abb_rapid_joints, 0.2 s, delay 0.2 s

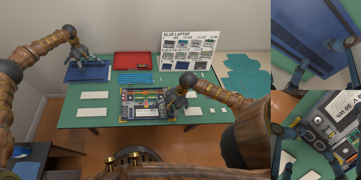R joints 89 61 -117 136 56 -91 60, 397 -294 53, -4 9 -100, 99 -13 -5, 72, tips 0 -46 178, 117 0 177, 0 46 178, -115 0 177. L joints 29 76 -95 57 80 -79 21, 854 257 78, 0 1 -100, -99 14 0, 54, tips 0 37 179, 146 0 157, 0 -37 178, -146 0 157. Torso joints 387. Base. Head -10 58. Camera 105 -13 816, 52 -9 -85, -17 -98 0
T_ROB_R: MoveAbsJ [89.5,61.2,-116.6,135.6,56.4,-91.1,59.6], vmax, fine, tool0;
T_ROB_R: g_MoveTo 71.7;
T_ROB_R: Set_thumb [0.0,-45.6,178.5];
T_ROB_R: Set_index [116.6,0.3,176.9];
T_ROB_R: Set_middle [0.2,45.7,177.6];
T_ROB_R: Set_ring [-115.4,0.3,177.2];
T_ROB_L: MoveAbsJ [29.4,75.9,-94.5,57.3,79.7,-78.8,21.4], vmax, fine, tool0;
T_ROB_L: g_MoveTo 54.3;
T_ROB_L: Set_thumb [0.0,36.7,178.6];
T_ROB_L: Set_index [146.1,0.0,157.3];
T_ROB_L: Set_middle [0.1,-37.2,178.5];
T_ROB_L: Set_ring [-146.1,0.0,157.4];
Set_torso [386.5];
Set_base [0.0,0.0,0.0];
Set_head [-10.0,58.1];

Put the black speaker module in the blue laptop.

T_ROB_R: MoveAbsJ [91.4,60.8,-118.2,134.7,55.6,-88.4,57.4], vmax, fine, tool0;
T_ROB_R: g_MoveTo 57.1;
T_ROB_R: Set_thumb [0.0,-25.6,170.6];
T_ROB_R: Set_index [116.4,0.3,177.1];
T_ROB_R: Set_middle [0.1,17.8,166.9];
T_ROB_R: Set_ring [-115.9,0.2,176.4];
T_ROB_L: g_MoveTo 54.8;
T_ROB_L: Set_thumb [0.0,36.8,178.6];
T_ROB_L: Set_index [145.6,0.0,157.9];
T_ROB_L: Set_middle [0.2,-37.6,178.6];
T_ROB_L: Set_ring [-145.7,0.0,157.8];
